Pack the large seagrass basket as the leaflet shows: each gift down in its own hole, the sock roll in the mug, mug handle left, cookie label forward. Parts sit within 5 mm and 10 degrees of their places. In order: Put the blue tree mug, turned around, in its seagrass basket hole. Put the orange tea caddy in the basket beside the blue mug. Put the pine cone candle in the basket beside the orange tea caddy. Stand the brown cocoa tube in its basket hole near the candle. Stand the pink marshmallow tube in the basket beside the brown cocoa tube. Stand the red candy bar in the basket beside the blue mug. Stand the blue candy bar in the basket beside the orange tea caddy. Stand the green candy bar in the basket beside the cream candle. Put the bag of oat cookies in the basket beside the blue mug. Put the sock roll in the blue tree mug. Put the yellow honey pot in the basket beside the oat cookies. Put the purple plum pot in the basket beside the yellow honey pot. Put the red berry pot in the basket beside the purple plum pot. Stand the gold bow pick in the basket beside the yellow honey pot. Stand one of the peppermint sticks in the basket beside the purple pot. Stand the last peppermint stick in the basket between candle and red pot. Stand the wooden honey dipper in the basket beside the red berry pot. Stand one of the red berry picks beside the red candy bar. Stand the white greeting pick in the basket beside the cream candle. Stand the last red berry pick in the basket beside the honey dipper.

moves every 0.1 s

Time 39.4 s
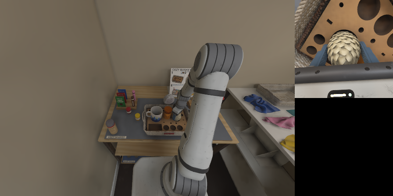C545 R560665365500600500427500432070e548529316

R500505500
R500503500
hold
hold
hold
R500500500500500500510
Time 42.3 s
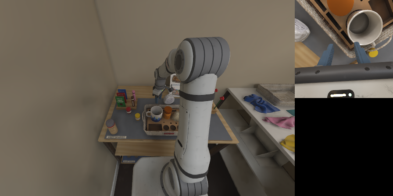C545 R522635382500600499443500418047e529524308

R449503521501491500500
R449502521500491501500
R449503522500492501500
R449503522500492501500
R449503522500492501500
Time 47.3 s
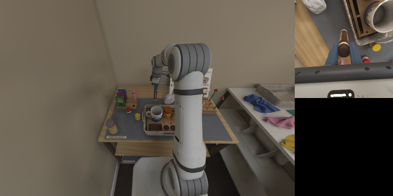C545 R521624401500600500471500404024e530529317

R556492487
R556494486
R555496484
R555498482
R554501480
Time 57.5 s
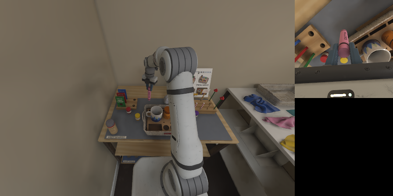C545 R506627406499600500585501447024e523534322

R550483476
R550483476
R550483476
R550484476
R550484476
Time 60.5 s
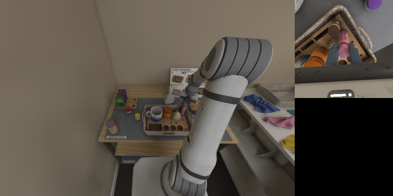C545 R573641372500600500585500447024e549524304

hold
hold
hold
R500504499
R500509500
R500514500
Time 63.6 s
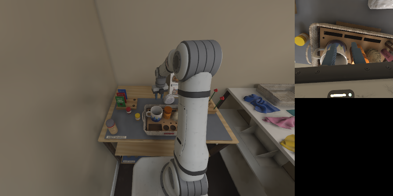C545 R521636389501600500596499526034e531526312

R446499517500475501500
R446500518500475501500
R446500517500476501500
R446499517500476501500
R446499517500476500500
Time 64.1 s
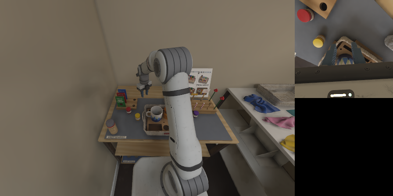C545 R493636399500600500575500566034e518533321

R446500517500476500500
R446500517500476501500
R447499517500476501500
R447499517501476501500
R446500517501476500500
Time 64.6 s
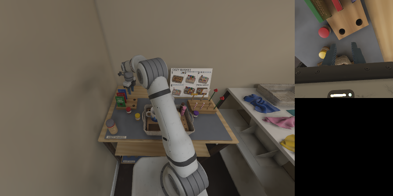C545 R464635408500600500539500592034e504545329

R446501517500476500500
R449502516500477500500
R456504515500480501500
R469506510501486501500
R483507506501492501500
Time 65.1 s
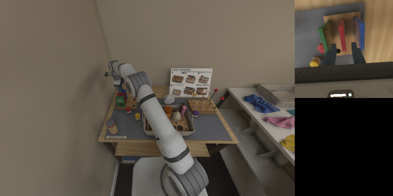C545 R444637416500600500507500600034e490563337

R493504502
R498501500500499500500
hold
hold
R500505499
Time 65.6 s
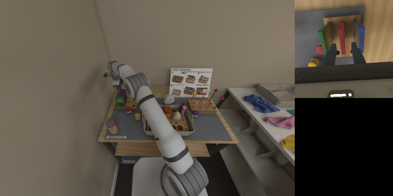C545 R441638416500600500504500600034e489566338

R500511498
R500518497
R500521497
R500519499
R500515500
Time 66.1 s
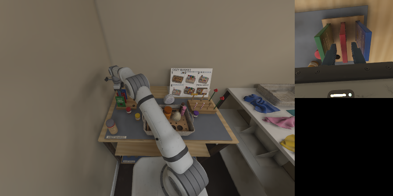C545 R441647415500600500504500600034e488567339

R500508500
hold
hold
R500499500500500500466
hold
hold
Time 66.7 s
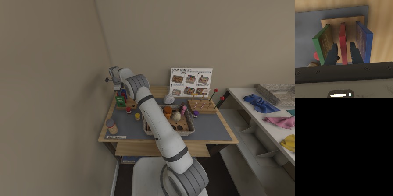C545 R441649415500600500504500600023e488568339

hold
hold
hold
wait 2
R500493500
R500485500
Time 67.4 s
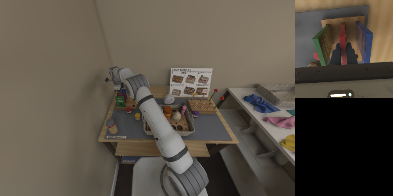C545 R441648415500600500504500600011e488568339

R500477499
R502474499
R507477499
R516481499
R530484496
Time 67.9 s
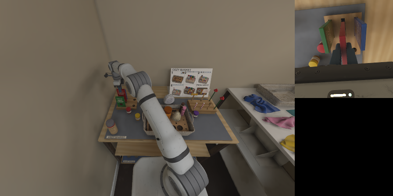C545 R444637415500600500504500600011e491562337

R543483494
R551483490
R553484487
R553484485
R552482483
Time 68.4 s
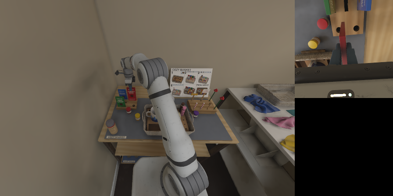C545 R467630410500600500504500600011e506543328

R551481481
R550481479
R549480478
R548479476
R546479474
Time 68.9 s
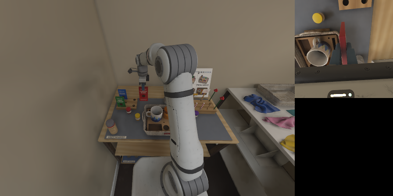C545 R496619398500600500504500600011e520529314

R544480472
R539484474
R531489477
R519500485
R508512493
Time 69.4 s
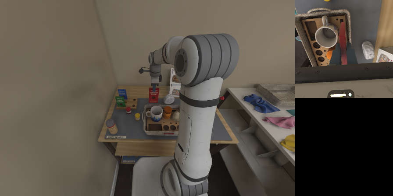C544 R513613385500600501504499600011e528521300

R503526498499500500500
R501535500
R500536500
R499530500
R499523499
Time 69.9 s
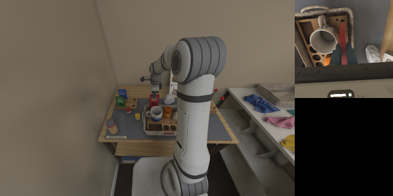C545 R514629385500600500504500600011e528524306

R500517499
R500509500
R500502500
hold
hold
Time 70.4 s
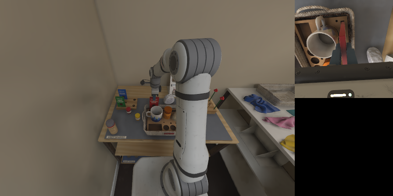C545 R514634384500600500504500600011e527525309

R500503499
R500506498
R500507498
R500507499
R500507500
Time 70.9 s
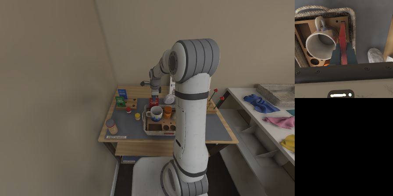C545 R514637384500600500504500600011e527525310

R500506500
hold
hold
hold
R500504500
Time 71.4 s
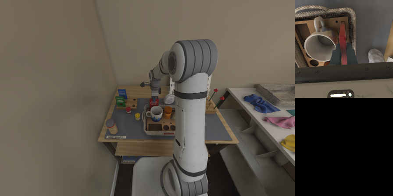C545 R514638384500600500504500600011e527526311

R500509500
R500513500
R500514500
R500513499
R500510499
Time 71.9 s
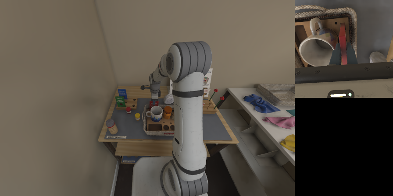C545 R514645384500600500504500600011e526528314

R500506499
R500503500500500500510
hold
hold
hold
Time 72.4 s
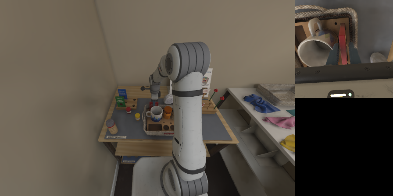C545 R514647384500600500504500600021e526528315

hold
hold
R500493500
R499486500
R498480500
R495479502500500500511
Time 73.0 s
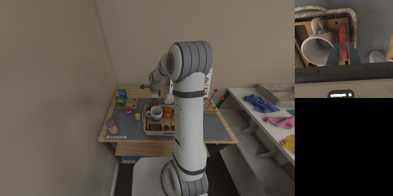C545 R514642384500600500504500600021e526527312

R484482510500500501500
R471487518500500502500
R459492524500500503500
R452494528500500503500
R450496529500500504500
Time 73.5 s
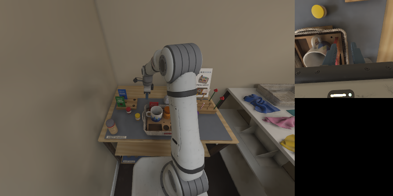C545 R498635394496600500504500600032e521530317

R449497529501500504500
R449498530501500504500
R449499530500500504500
R449500530500500504500
R449500530501500504500
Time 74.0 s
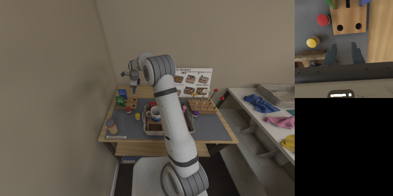C545 R474634409491600500504501600032e509544330

R449501529501500504500
R450503529500500504500
R452505528500500504500
R457507525501500504500
R470509517
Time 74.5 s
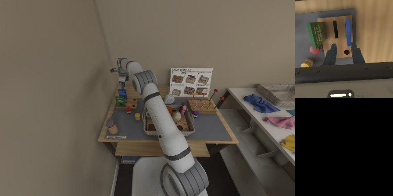C545 R446635425484599500503501600032e496567343

R484510510
R494506505
hold
hold
hold
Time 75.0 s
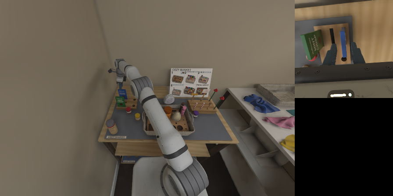C545 R441638428483599501503500600032e493574345

hold
R500505499
R500511499
R499518499
R499521499
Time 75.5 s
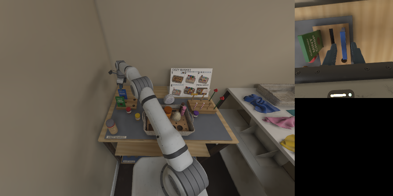C545 R441642428483599501503500600032e493575346

R500519499
R500514499
R500508500
hold
hold
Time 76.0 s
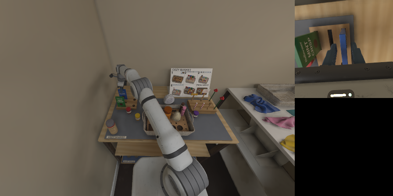C545 R441649428483599501503500600032e493576346

R500499500500500501468
hold
R501499500500500500500
hold
R500500499
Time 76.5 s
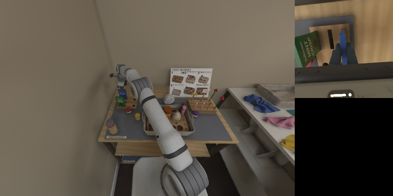C545 R441649428482598501503500600012e493576346

hold
hold
hold
R500493500
R500486500
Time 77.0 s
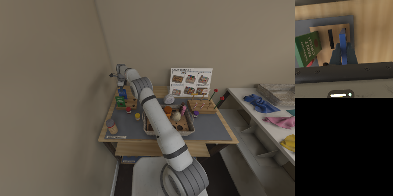C545 R441647428482598501503500600012e493575346

R500478500
R501474499
R504475498
R511479495
R523480490
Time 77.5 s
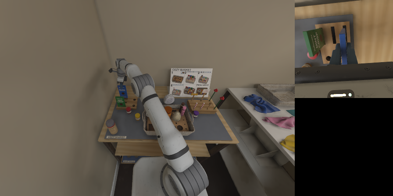C545 R444636426482598501503500600012e495570344

R534476485
R542475480
R545476478
R547478479
R547479479
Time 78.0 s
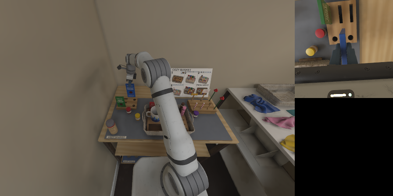C545 R464625417482598501504499600012e508546332

R548479478
R548479478
R548480479
R547481479
R547481478
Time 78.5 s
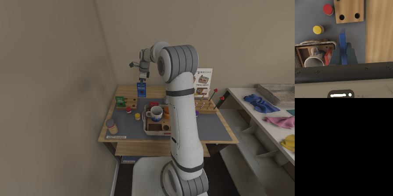C545 R491614404482598501504499600012e521531318

R548481478
R549482478
R549484478
R549485478
R549487478
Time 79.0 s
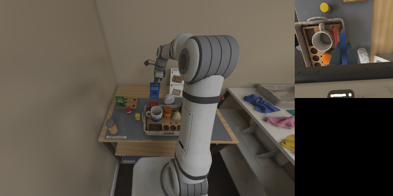C545 R517606391482598501504499600012e532522304

R548491479
R545497480
R534506484
R522515490
R510526496499500499500
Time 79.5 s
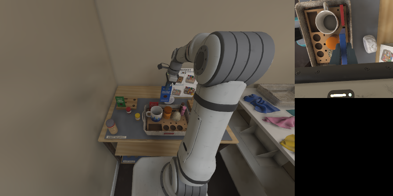C545 R534609383482598501504499600012e538519296

R503534499
R500539500
R500539500
R500534500
R500528499
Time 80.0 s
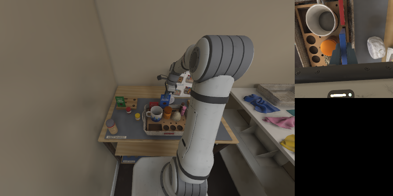C545 R535627383483598501504500600012e538522303

R500522499
R500516500
R500509500
hold
hold
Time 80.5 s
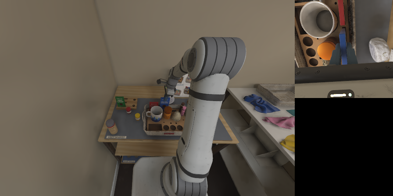C545 R535634383483599501504500600012e539524307

hold
R499502501
R498505501
R498507501
R499507500
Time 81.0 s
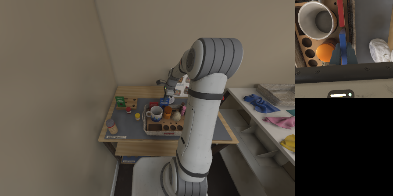C545 R534636383483599501504500600012e538524308

R500506500
R500505500
R500503500
hold
hold
R500504500
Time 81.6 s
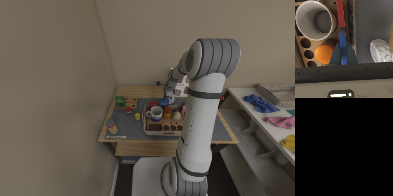C545 R534638383483599501504500600012e539525310

R500509500
R500513500
R500514499
R500512499
R500510500
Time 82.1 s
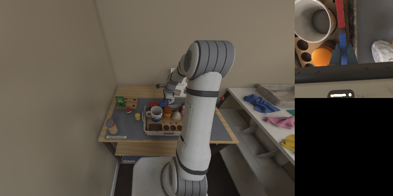C545 R534645383483599501504500600012e539527313

R500506500
R500504500500500501510
hold
R500500500500500500500
R500499500
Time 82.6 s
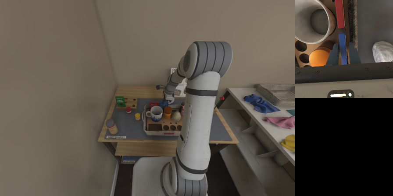C545 R534647383482598501504500600021e539528315

hold
hold
R500494500
R500487500
R500481500
